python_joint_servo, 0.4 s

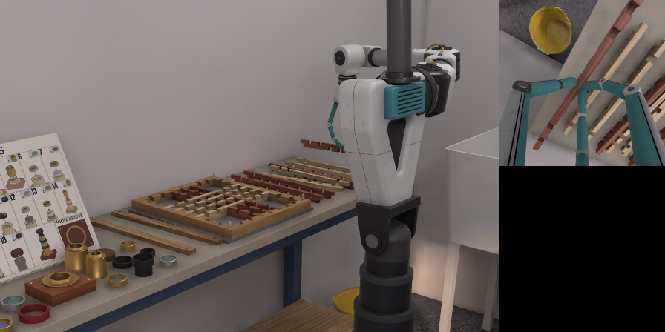R joints 100 72 -99 59 -87 88 75, 545 -618 80, 0 0 -100, -2 100 0, 7, tips 0 -15 199, 4 5 198, -6 5 198. Torso joints 308. Base. Camera -865 1458 689, 64 -72 -26, -75 -66 0
arm.servo_j([1.747, 1.262, -1.730, 1.025, -1.520, 1.530, 1.309])
arm.gripper.move(0.007)
arm.move_thumb(0.000, -0.015, 0.199)
arm.move_index(0.004, 0.005, 0.198)
arm.move_middle(-0.006, 0.005, 0.198)
torso.move(0.308)
base.move(0.000, 0.000, 0.000)

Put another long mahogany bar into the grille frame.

arm.servo_j([1.778, 1.287, -1.709, 1.225, -1.558, 1.546, 1.224])
arm.gripper.move(0.000)
arm.move_thumb(0.000, -0.003, 0.196)
arm.move_index(-0.004, -0.005, 0.193)
arm.move_middle(0.001, -0.002, 0.195)
